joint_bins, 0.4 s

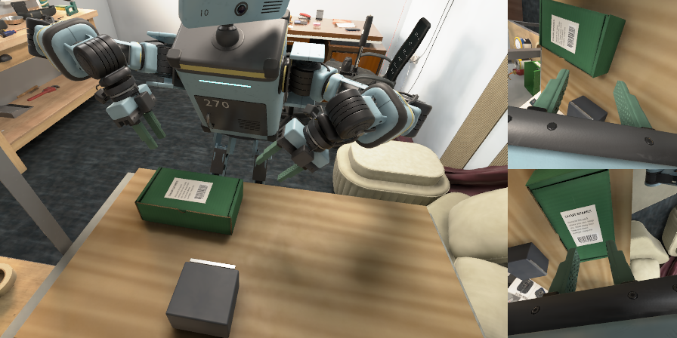R joints 145 39 -98 106 -58 74 -27, 465 -92 237, -1 38 -93, -100 -3 0, 36. L joints 116 60 -69 105 121 -79 -131, 488 207 222, 2 -64 -77, -3 76 -64, 60. Torso joints 386. Base. Camera 954 248 627, -74 -13 -66, -20 98 3

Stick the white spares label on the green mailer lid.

128 128 128 128 128 128 128 83 128 128 128 128 128 128 128 139 128 128 128 128
